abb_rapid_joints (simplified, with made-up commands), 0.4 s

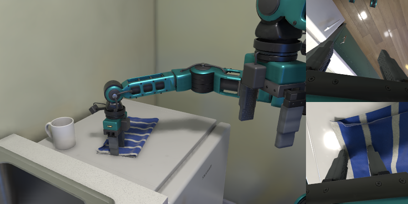R joints 93 49 -103 46 -81 84 28, 554 -481 14, 1 0 -100, -52 -85 -1, 43. L joints 132 9 -91 85 -49 98 -101, 344 -29 289, 0 0 -100, 0 100 0, 94. Torso joints 124. Camera 650 328 511, -25 -89 -38, -96 28 -1
T_ROB_R: MoveAbsJ [93.2,49.2,-103.0,46.0,-80.8,83.7,27.5], v10, fine, tool0;
T_ROB_R: g_MoveTo 42.6;
T_ROB_L: MoveAbsJ [131.7,8.7,-91.1,85.4,-49.1,98.0,-100.7], v10, fine, tool0;
T_ROB_L: g_MoveTo 94.0;
Set_torso [123.7];

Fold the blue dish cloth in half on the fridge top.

T_ROB_R: MoveAbsJ [92.5,49.2,-103.0,45.6,-80.7,83.3,27.0], v20, fine, tool0;
T_ROB_R: g_MoveTo 24.7;
T_ROB_L: MoveAbsJ [131.7,8.5,-91.2,85.0,-49.1,98.1,-100.9], v10, fine, tool0;
